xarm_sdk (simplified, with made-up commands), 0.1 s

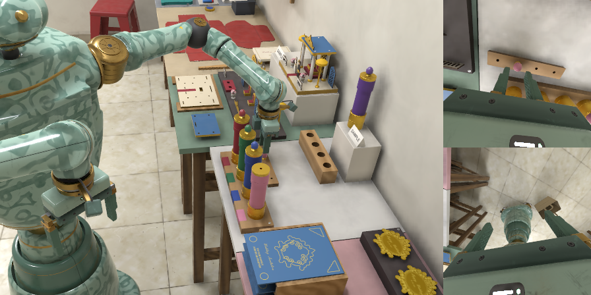R 434 -96 284, 0 0 -100, 0 -100 0, 110. L 363 596 66, 0 0 -100, 78 -63 0, 32. Base. Camera 990 -367 941, -51 60 -61, 75 66 4
right.set_servo_cartesian([434.3, -95.9, 284.0, 180.0, 0.1, 0.0])
right.set_gripper_position(850)
left.set_servo_cartesian([362.8, 596.5, 66.0, 179.9, 0.0, 51.3])
left.set_gripper_position(245)
base.move(0.0, 0.0, 0.0)

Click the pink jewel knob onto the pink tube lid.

right.set_servo_cartesian([434.3, -96.0, 284.0, 180.0, 0.1, 0.0])
left.set_servo_cartesian([364.2, 598.3, 58.5, 179.9, -0.1, 51.3])
